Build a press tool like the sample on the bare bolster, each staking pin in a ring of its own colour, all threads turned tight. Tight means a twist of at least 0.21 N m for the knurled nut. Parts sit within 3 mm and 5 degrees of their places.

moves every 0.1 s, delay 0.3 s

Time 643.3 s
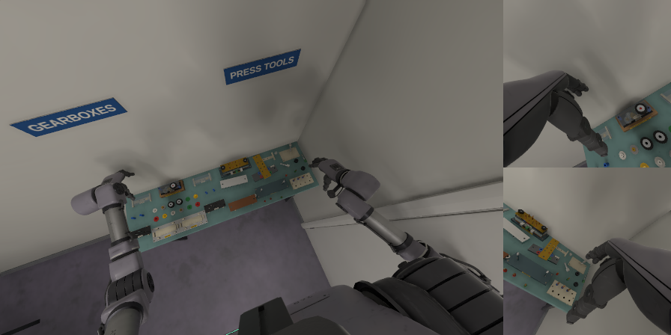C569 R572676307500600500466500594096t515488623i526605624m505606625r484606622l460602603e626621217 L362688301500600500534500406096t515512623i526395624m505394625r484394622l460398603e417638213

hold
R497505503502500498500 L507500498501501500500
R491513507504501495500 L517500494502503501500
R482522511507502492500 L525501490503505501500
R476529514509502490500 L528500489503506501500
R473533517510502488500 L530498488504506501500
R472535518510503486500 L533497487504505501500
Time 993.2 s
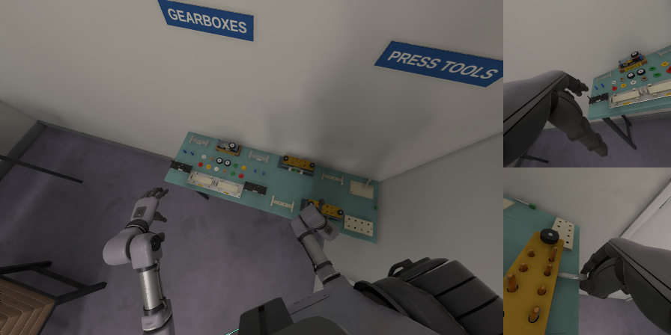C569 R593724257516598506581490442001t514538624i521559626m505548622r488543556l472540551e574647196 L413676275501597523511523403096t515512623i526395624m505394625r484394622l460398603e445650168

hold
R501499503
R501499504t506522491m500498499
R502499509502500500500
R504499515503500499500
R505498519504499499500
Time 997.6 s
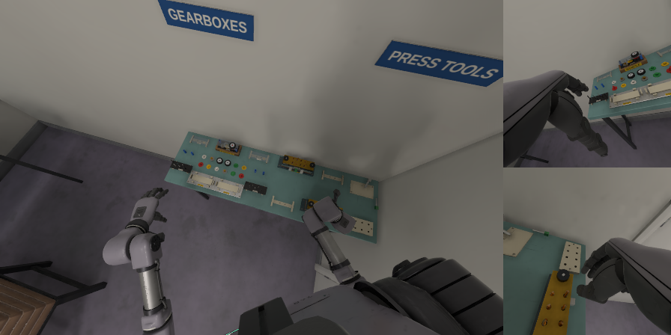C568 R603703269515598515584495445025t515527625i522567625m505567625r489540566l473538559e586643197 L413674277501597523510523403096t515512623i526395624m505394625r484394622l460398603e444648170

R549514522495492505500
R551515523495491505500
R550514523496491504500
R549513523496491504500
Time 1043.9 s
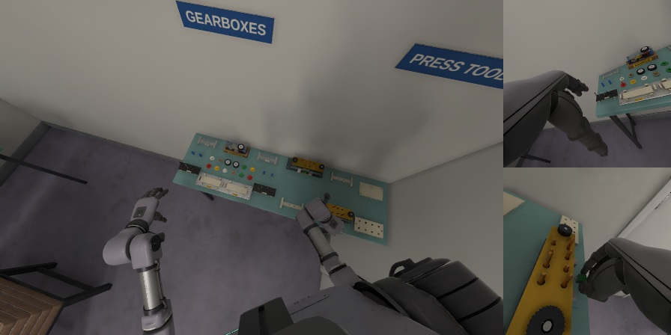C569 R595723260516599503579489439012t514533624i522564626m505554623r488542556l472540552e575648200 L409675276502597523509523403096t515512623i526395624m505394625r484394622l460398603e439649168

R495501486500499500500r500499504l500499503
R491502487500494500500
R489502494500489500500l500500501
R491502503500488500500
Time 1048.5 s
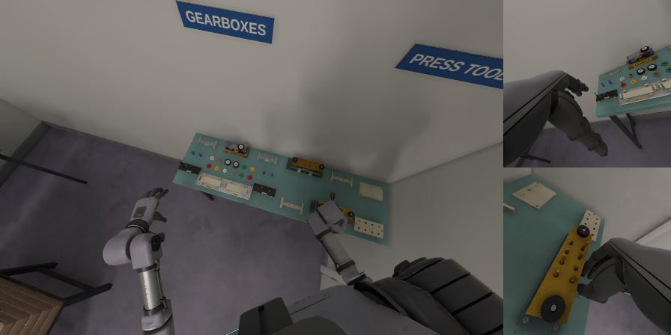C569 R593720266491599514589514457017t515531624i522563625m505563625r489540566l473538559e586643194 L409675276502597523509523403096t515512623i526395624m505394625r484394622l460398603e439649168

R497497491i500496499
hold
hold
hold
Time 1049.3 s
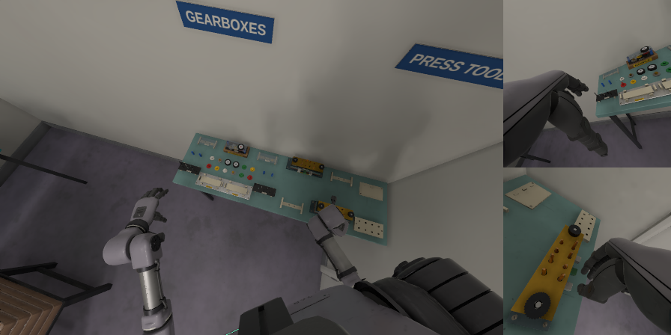C569 R593717262491599514589514457018t515531624i522564625m505563625r489540566l473538559e585641189 L409675276502597523509523403096t515512623i526395624m505394625r484394622l460398603e439649168

R500504500
hold
R500501500
Ri500501501
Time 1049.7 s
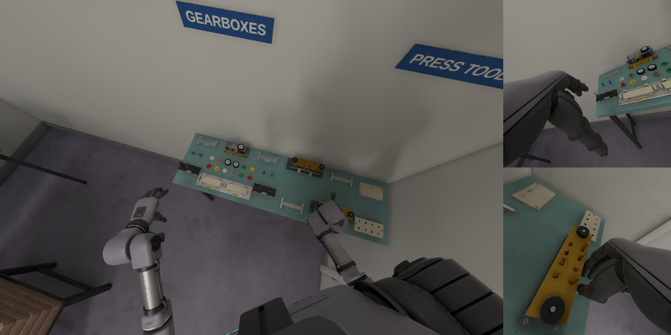C569 R594720266491599515589514457018t515531624i522563625m505563625r489540566l473538559e586642193 L409675276502597523509523403096t515512623i526395624m505394625r484394622l460398603e439649168

R501501499
hold
hold
Ri500503501
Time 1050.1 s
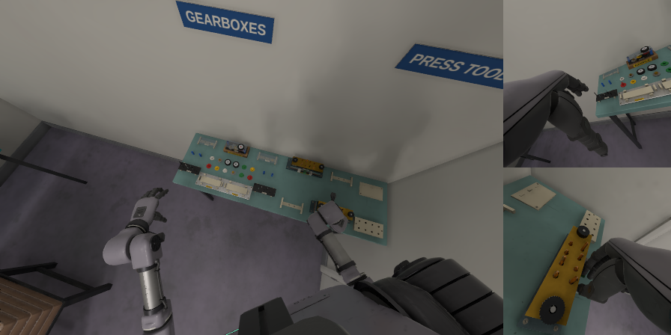C569 R594720266491599515589514457017t515531624i522562625m505563625r489540566l473538559e586642193 L409675276502597523509523403096t515512623i526395624m505394625r484394622l460398603e439649168

R498497498499500497500
R496493496497501494500i500504501
R491492493496502490500i500501500
R489493492495502487500
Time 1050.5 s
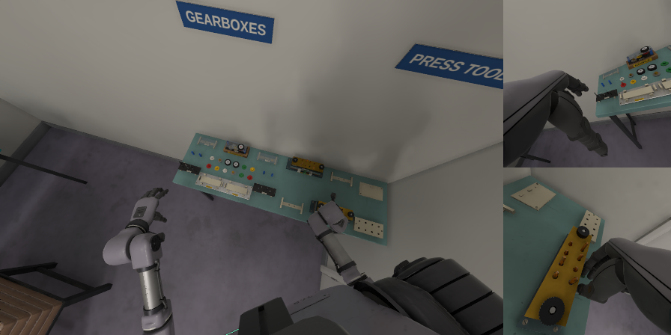C569 R594720266492599515589514457017t515531624i522562625m505563625r489540566l473538559e586642193 L409675276502597523509523403096t515512623i526395624m505394625r484394622l460398603e439649168

R491496494496502490500i500499500
Ri500499500
hold
hold
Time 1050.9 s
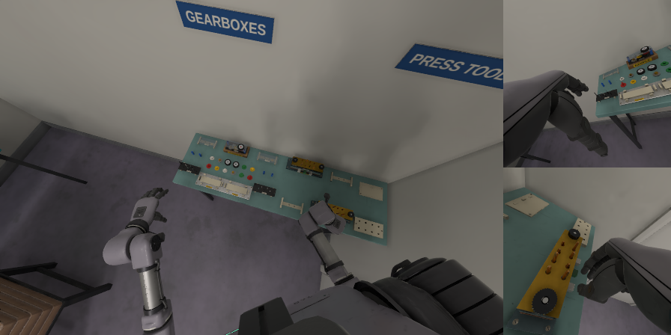C569 R591717263506599509589498455018t515531624i522564626m505563625r489540566l473538559e577645193 L409675276501597523509523403096t515512623i526395624m505394625r484394622l460398603e439649168

R498494498499492501500t500498501i500502500m500502500
R497487496499484502500t500494501i500505500m500506500
R496484494498480502500t500491500i501508500m500509500
R496484495497480502500t500490500i501510500m500510500
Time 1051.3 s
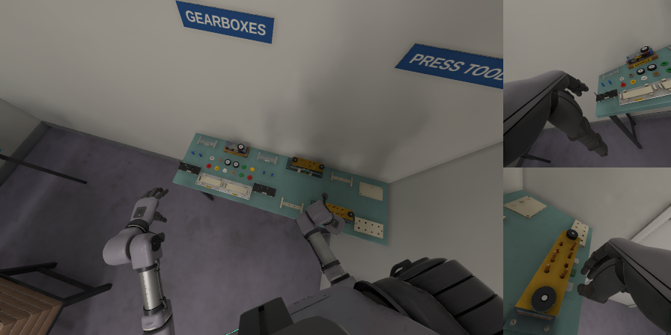C569 R591716263508599508589497455018t515530624i522564626m505563625r489540566l473538559e574646194 L409675276502597523509523403096t515512623i526395624m505394625r484394622l460398603e439649168

R496484496497480501500t500492500i501508500m500508500
R496484496498481501500t500495500
R496484495498481501500
R496484496497480501500
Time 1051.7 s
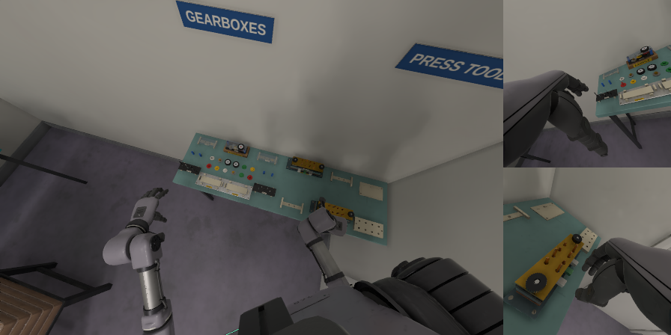C569 R589710261503600506598498481038t515520625i523574626m505574625r489540566l473538559e574642186 L409675276502597523509523403096t515512623i526395624m505394625r484394622l460398603e439649168

R496484496497480501500
R496485496497482501500
R497491497499488500500
R499496499500495500500
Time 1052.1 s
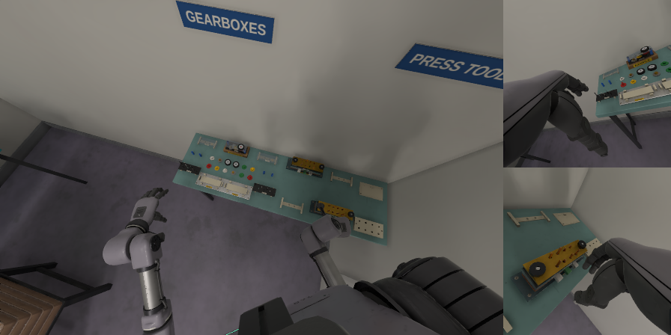C569 R587703259501600502600499509045t515517625i523576626m505577625r489540566l473538559e574637178 L409675276502597523509523403096t515512623i526395624m505394625r484394622l460398603e439649168

hold
R500500501
hold
hold
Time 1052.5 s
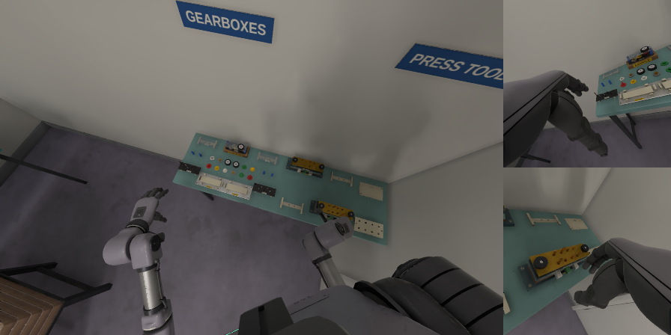C569 R586700258500600500597500523045t515517625i523576626m505577625r489540566l473538559e574634173 L409675276502597523509523403096t515512623i526395624m505394625r484394622l460398603e439649168

hold
hold
hold
hold
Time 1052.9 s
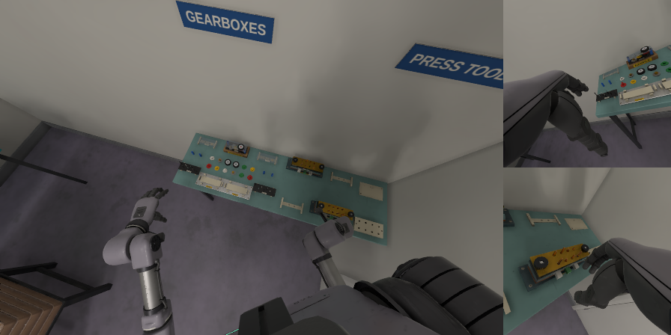C569 R586700258500600501597500523045t515517625i523576626m505577625r489540566l473538559e574634173 L409675276502597523509523403096t515512623i526395624m505394625r484394622l460398603e439649168

hold
hold
hold
hold
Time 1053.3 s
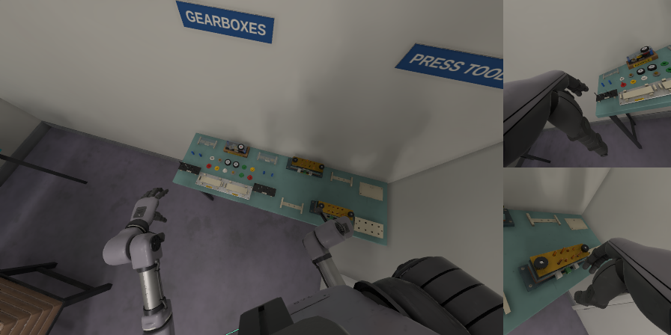C569 R586700258500600501597500523045t515517625i523576626m505577625r489540566l473538559e574634173 L409675276502597523509523403096t515512623i526395624m505394625r484394622l460398603e439649168

done
